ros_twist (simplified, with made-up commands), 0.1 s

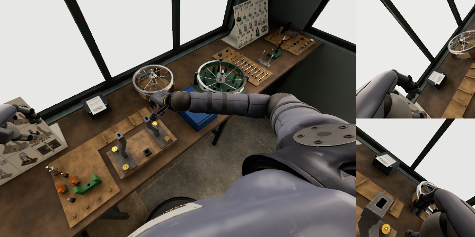R 542 -143 185, 18 8 -98, 96 22 19, 33, tips 14 23 124, 24 71 126, 6 71 125, -10 40 66, -22 39 60. L 501 238 380, 20 -6 -98, -94 25 -21, 33, tips 15 -23 124, 24 -71 126, 6 -71 126, -10 -40 66, -21 -39 60. Base. Head -27 57. Camera 113 -32 772, 49 -25 -84, -45 -89 0

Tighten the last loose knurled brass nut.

right_twist: {linear: {x: 0.075, y: 0.018, z: -0.001}, angular: {x: -0.12, y: 0.07, z: 1.03}}
right_gripper: {position: 0.033}
right_thumb: {thumb_x: 0.000, thumb_y: 0.000, thumb_z: 0.000}
right_index: {index_x: 0.000, index_y: 0.000, index_z: 0.000}
right_middle: {middle_x: 0.000, middle_y: 0.000, middle_z: 0.000}
right_ring: {ring_x: 0.000, ring_y: 0.000, ring_z: 0.000}
right_little: {little_x: 0.000, little_y: 0.000, little_z: 0.000}
left_twist: {linear: {x: 0.000, y: 0.000, z: 0.000}, angular: {x: 0.00, y: 0.00, z: 0.00}}
left_gripper: {position: 0.033}
left_thumb: {thumb_x: 0.000, thumb_y: 0.000, thumb_z: 0.000}
left_index: {index_x: 0.000, index_y: 0.000, index_z: 0.000}
left_middle: {middle_x: 0.000, middle_y: 0.000, middle_z: 0.000}
left_ring: {ring_x: 0.000, ring_y: 0.000, ring_z: 0.000}
left_little: {little_x: 0.000, little_y: 0.000, little_z: 0.000}
cmd_vel: {linear: {x: 0.000, y: 0.000}, angular: {z: 0.00}}
head: {pan: 0.00, tilt: 0.00}
